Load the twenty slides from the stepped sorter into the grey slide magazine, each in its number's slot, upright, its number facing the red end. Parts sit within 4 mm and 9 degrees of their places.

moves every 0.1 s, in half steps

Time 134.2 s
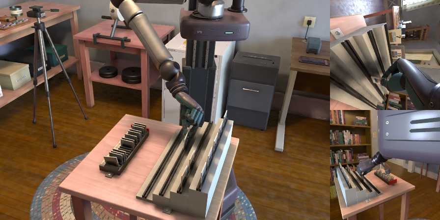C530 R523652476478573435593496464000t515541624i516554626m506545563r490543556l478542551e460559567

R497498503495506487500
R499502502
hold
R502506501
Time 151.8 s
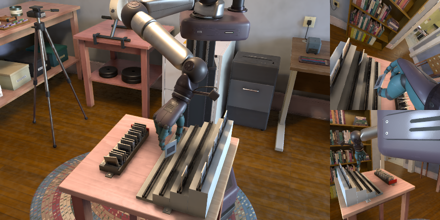C530 R505643449500600500424500435029t515516624i515576625m506543566r490540560l479540554e474570539

R366502575502606501500e486518529
R366502575502606501500
R374502570502600501500r499501499l500501499
R384506564502592501500
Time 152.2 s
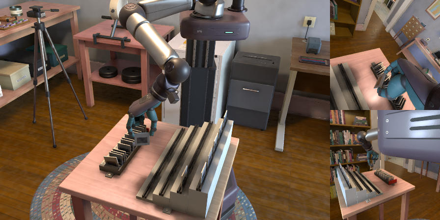C530 R482643462501600500400501491029t515516624i515576625m506544565r490541558l478541553e472573544

R403520554502580501500e499524513
R420538546501566503500
R441558536501548503500
R459566526499534502500
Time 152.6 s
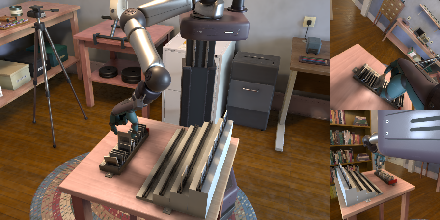C530 R468650469500600500404500529029t515516624i515576625m506544565r490541558l478541553e472578546

R479560515500518500500
R491548507500508500500
R498530504
hold
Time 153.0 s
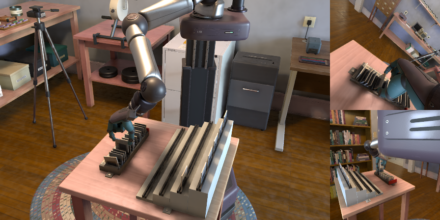C530 R466658470500600500406500534029t515516624i515576625m506544565r490541558l478541553e474582546

hold
hold
Rt500509499i502491499r500501500
R502502501500498500500t500511499i502489499m500500499r500501499
R502504501500496500500t500512499m500500498l500500499
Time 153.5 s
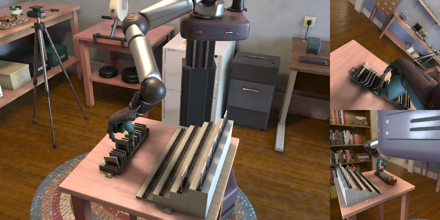C530 R466658470500600500406500534029t515516624i516576625m506544565r490542558l478541552e474582546

R503508503r500501498
R503512503m500501498
R501514503i501488498
R501514503t501511498i500488498
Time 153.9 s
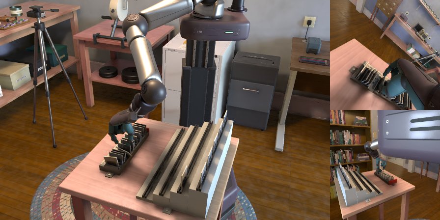C530 R466660470500600500405500533014t515527623i516565624m506545563r490543556l478541551e474582546

R502514501t500497501i498505501m500498512r500498510l501498508
R502516501
hold
Ri500502500m500500502r500500502
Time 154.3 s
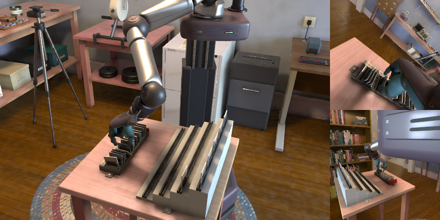C530 R466662470500600500405500533019t515523625i515572625m507543574r490541566l479539559e474583545

Rm500501500
hold
hold
hold
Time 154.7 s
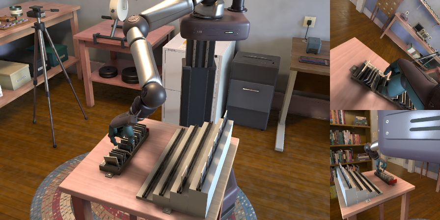C530 R466662470500600500405500533020t515523625i515572625m507544574r490541566l479539559e475584545

hold
hold
hold
hold
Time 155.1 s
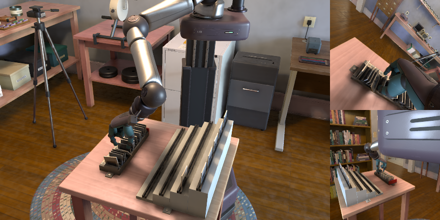C530 R466662470500600500405500533020t515523625i515572625m507544574r490541566l479539559e475584545

hold
hold
R504500500t500493500i500506500
R507500499499502502500t500489500i500510500
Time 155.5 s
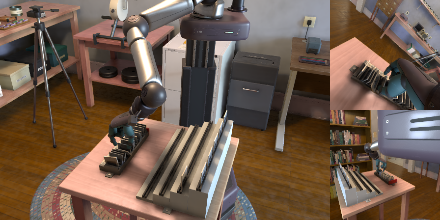C530 R467662470500600500405500533025t515519625i515575625m507544574r490541566l479539559e475584545

R510502496
R511502494
R510504491501502503500i500501500
R508506491
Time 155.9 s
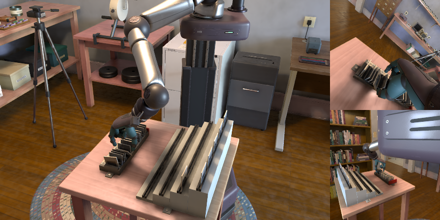C530 R468662469499600500406499534036t515512625i515582625m507544574r490541566l479539559e476584543

R505510489
R502512490500502500500
R498516490
R499516493e507494490
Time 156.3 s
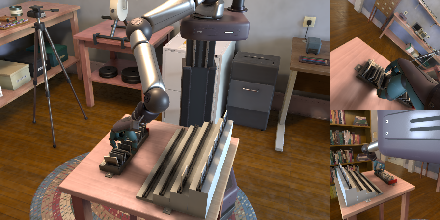C530 R468665467499600501406499535036t515512625i515582625m507544574r490541566l479539559e478585541

R500514496e505490489
R500510500e500482489
hold
hold
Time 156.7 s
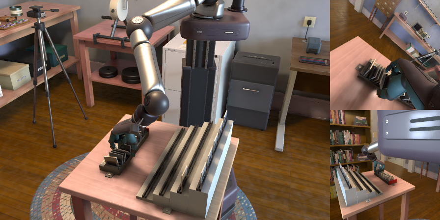C530 R468666466499600501406498535036t515512625i515582625m507544574r490541566l479539559e478583539

hold
hold
hold
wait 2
R501500503t500506500i500495500
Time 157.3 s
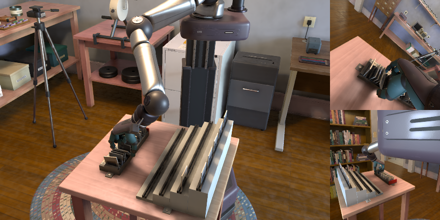C530 R468666466499600501406499535036t515512625i515581625m507544574r490541566l479539559e478583539

Rt500511500
Rt500505500i500495500
Rt500499499i500499500
Rt501502499i501494499m500500499r500500499l500500499
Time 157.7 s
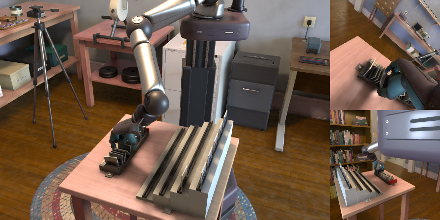C530 R468666466499600501406499535031t515516624i515578625m507544574r490541566l479539559e478583539

Rt501506499i501493499m500500497r500500497l500500497
hold
Rt500507500i500495500m500500497r500500497
Rm500500497r500500497l501501498
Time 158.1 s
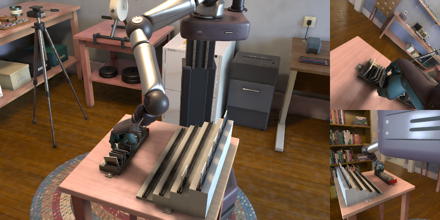C530 R468666466499600501406499535029t515517624i515577625m507544570r490541562l478539556e478583539

Ri500494500m500500497l501501498
Rt500506499m500500497r500500497l501501498
hold
Rm500500497r500501498l500501498
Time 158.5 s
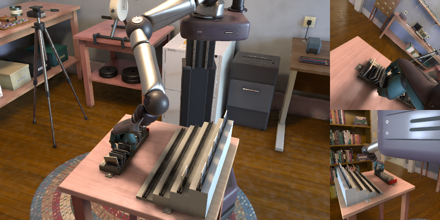C530 R468666466499600501406498535029t515517624i515577625m507544567r490541559l479541554e478583539

hold
R499500502
R498498506
R495498507
R494498508
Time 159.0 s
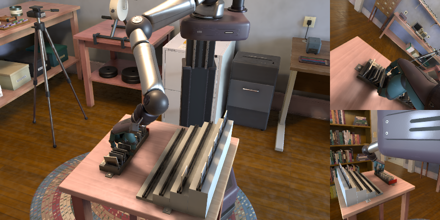C530 R468666467499600501406499535029t515517624i515577625m507544565r490541558l479541553e478582539

R493498510
R495498511
R497498512
R500498511
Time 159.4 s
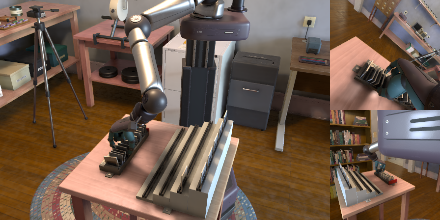C530 R466666468499600501406499535029t515517624i515577625m507544565r490541558l479541553e477582541

R500498511
R501498509
R503500508
R504500506
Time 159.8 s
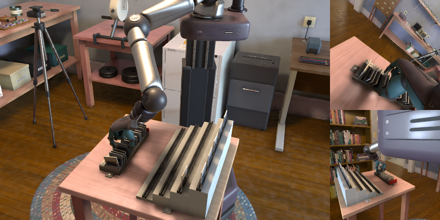C530 R466665469499600501406499535029t515517624i515577625m507544565r490541558l479541553e476582542

R502500505
hold
hold
hold
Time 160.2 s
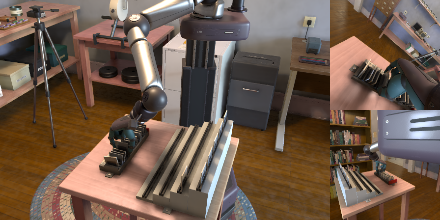C530 R467665470499600501406498535029t515517624i515577625m507544565r490541558l479541553e476582542

R501502503497500501500
R501502503492500503500
R502502505487500505500
R502502505487500505500
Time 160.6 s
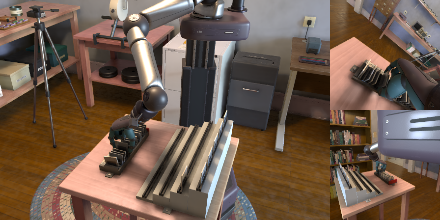C530 R467665470497600497406498535029t515517624i515577625m507544565r490541558l479541553e475582544

R502502505490500504500
R501504503
R502508501
R502510501
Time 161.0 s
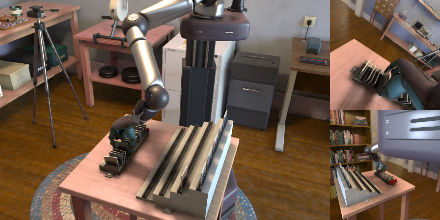C530 R466666470495600493406498535029t515517624i515577625m507544565r490541558l479541553e474582545

R502512501
R501512503
R501512503
R501510503
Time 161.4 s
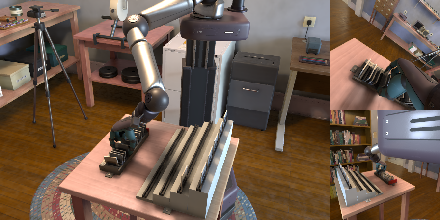C530 R466668470495600493406498535029t515517624i515577625m507544565r490541558l479541553e474583545

hold
R502504501
hold
hold
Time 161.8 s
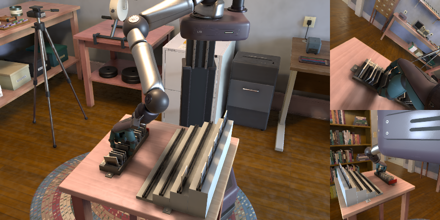C530 R466668470495600493406498535029t515517624i515577625m507544565r490541558l479541553e475583545

hold
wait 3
R504500502t499506499i501493499
hold
hold
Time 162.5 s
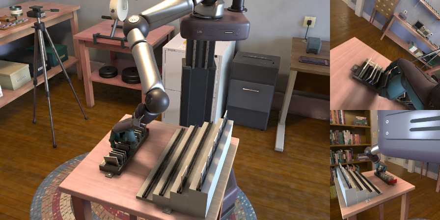C530 R467668470495600493406498535029t514517624i515577625m507544565r490541558l479541553e475583545

hold
R502502501
R502504501t500504500i501495500
Rt500501500i500498500
Rt500499500i500501500
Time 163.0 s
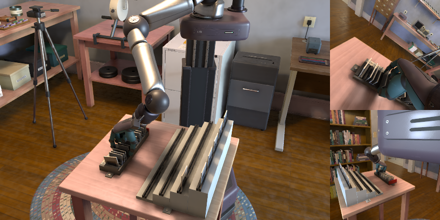C530 R467669470495600493406498535030t514516624i515577626m507544565r490541558l479541553e475583545

Rt500497500i500503500
Rt500495500i500504500
Rt500496500
R499500502
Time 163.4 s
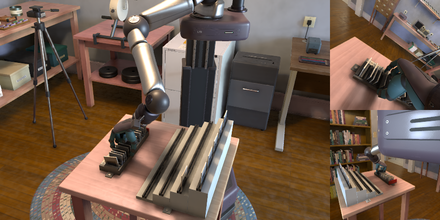C530 R467669470495600493406498535036t514512624i515581626m507544565r490541558l479541553e475584545

hold
hold
Rm500500502r500500502l500499501
R501496503m500500505r500499504l500498503
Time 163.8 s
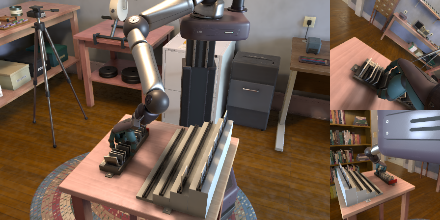C530 R467669470495600493406498535037t514511624i515582626m507544565r490541559l479541553e475583545

R501486503t501500500m500500506r500499504
R501472503m500500506r500499505
R502456501r500499503l500500502e487480510
R502442501m500500503r500500502e485474511
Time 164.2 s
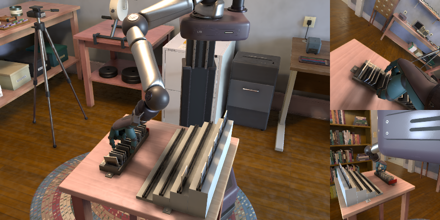C530 R467665470495600492406498535037t515511624i515582626m507544573r490540564l478539556e474581545

R505430498500496500500r500500501e483466510
R513424490500490500500t500501500i500499500r500500501l501500503e485458505
R532424470502470501500t500506500i500495500m500500499r500501500l501500501
R557426448502450501500t500501500i500499500m499500500r500500501l500500502
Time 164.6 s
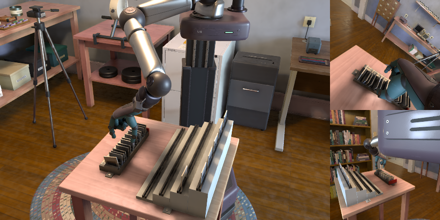C530 R469652468496600492404498529034t515513624i515580626m507544574r490540566l479539559e471575546

R583430422504428502500t500501500l500500501
R601438406506414501500t500499500m500500501e516450457
R613456394506402501500e521456455
R619472388506396502500e526468454
